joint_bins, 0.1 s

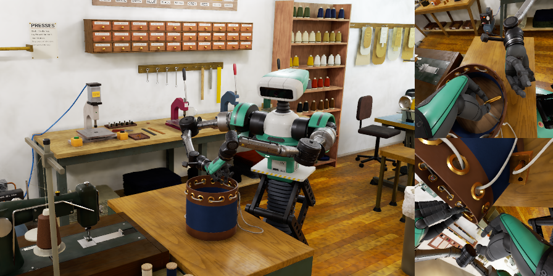R joints 58 75 -75 118 163 -39 75, 401 -74 1079, 3 89 46, 13 45 -88, 8, tips 15 30 125, 15 63 125, 7 43 74, -10 40 66, -22 39 59. L joints 89 10 -72 62 99 -88 -13, 495 -54 1061, -37 16 -91, -27 92 28, 0, tips 16 -37 124, 17 -56 126, 6 -45 63, -10 -43 56, -22 -42 51. Torso joints 298. Base. Camera 2010 834 1708, -81 -52 -25, -54 84 2

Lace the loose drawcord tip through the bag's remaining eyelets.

99 122 151 129 128 135 128 22 128 128 128 128 128 128 128 128 128 128 128 128 128 128 128 127 123 129 120 130 125 110 0 128 128 128 128 128 128 128 128 128 128 128 128 128 128 128 128 128 128 128
